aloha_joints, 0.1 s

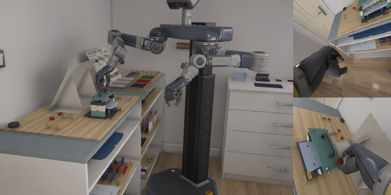R joints 46 98 -100 109 57 -71 84, 511 -177 137, 0 0 -100, 98 -20 0, 9, tips 15 30 124, 16 64 125, 7 44 71, -10 40 63, -21 39 57. L joints 97 88 -91 124 82 -54 9, 387 299 143, 0 0 -100, -94 34 0, 12, tips 15 -28 124, 15 -66 126, 6 -44 74, -10 -40 66, -22 -39 59. Torso joints 590. Base. Camera 1334 1346 569, -58 -77 -27, -80 60 1
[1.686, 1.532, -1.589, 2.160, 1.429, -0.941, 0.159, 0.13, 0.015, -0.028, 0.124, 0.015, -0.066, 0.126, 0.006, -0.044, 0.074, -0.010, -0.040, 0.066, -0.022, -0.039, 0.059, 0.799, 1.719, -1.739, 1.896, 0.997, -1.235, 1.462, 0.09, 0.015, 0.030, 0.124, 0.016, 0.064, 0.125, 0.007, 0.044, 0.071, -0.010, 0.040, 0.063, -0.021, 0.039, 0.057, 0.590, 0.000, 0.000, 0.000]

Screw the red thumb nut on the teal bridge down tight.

[1.685, 1.531, -1.590, 2.158, 1.428, -0.941, 0.158, 0.13, 0.015, -0.028, 0.124, 0.015, -0.066, 0.125, 0.006, -0.044, 0.074, -0.010, -0.041, 0.065, -0.021, -0.039, 0.059, 0.743, 1.725, -1.744, 1.876, 1.002, -1.330, 1.596, 0.00, 0.019, 0.060, 0.112, 0.020, 0.035, 0.113, 0.007, 0.044, 0.068, -0.010, 0.040, 0.060, -0.020, 0.039, 0.054, 0.590, 0.000, 0.000, -0.001]
